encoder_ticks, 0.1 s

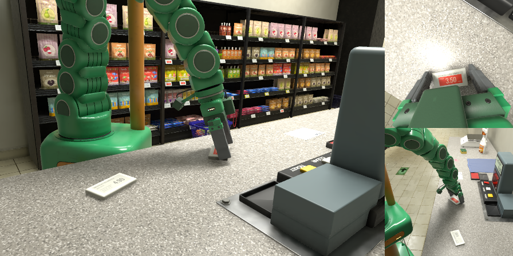R joints -66 4 19 33 -61 10 18, 258 471 22, 2 33 -94, 100 -5 0, 94. Camera 948 465 266, -95 -11 -28, -12 99 4
1292,2095,2261,2421,1349,2158,2256,94

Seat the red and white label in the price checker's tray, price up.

1291,2095,2260,2421,1350,2158,2258,87
